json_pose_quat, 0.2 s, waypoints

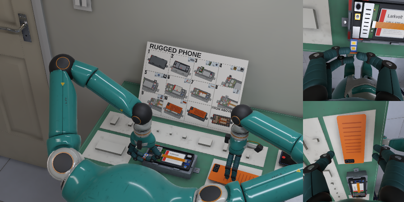R 407 -242 77, -1 0 -100, -100 6 1, 95, tips 0 -57 146, 12 55 147, -12 55 146. L 340 75 66, 6 1 -100, 2 -100 -1, 7, tips 0 15 130, 12 -14 131, -12 -5 130. Base. Camera -754 -376 1331, 72 27 -64, 34 -94 -2
{"right": {"position": [0.407, -0.242, 0.077], "rotation": [0.001, 0.686, -0.728, -0.003], "gripper": 0.095, "thumb": [0.000, -0.057, 0.146], "index": [0.012, 0.055, 0.147], "middle": [-0.012, 0.055, 0.146]}, "left": {"position": [0.340, 0.075, 0.066], "rotation": [0.007, -0.999, -0.010, -0.031], "gripper": 0.007, "thumb": [0.000, 0.015, 0.130], "index": [0.012, -0.014, 0.131], "middle": [-0.012, -0.005, 0.130]}, "base": [0.000, 0.000, 0.000]}

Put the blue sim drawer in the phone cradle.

{"right": {"position": [0.408, -0.242, 0.077], "rotation": [0.000, 0.684, -0.729, -0.003], "thumb": [0.000, -0.056, 0.145], "index": [0.012, 0.056, 0.146]}, "left": {"position": [0.331, 0.072, 0.041], "rotation": [0.006, -1.000, -0.007, -0.027], "gripper": 0.000, "thumb": [0.000, 0.012, 0.128], "index": [0.012, -0.009, 0.129], "middle": [-0.012, -0.006, 0.130]}}
